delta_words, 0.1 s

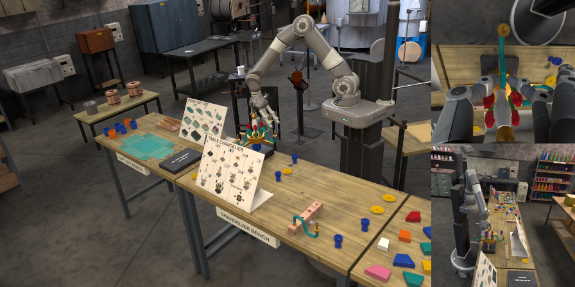R 160 883 1938, 8 100 -3, 67 -8 -74, 12, tips 0 -19 175, 30 108 170, 0 17 178, -30 104 173. Base. Camera 1958, -6 46 89, 99 14 0

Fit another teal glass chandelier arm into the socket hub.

R up 7 open 13t500494500i500508494m500506500r500512491 B500500500
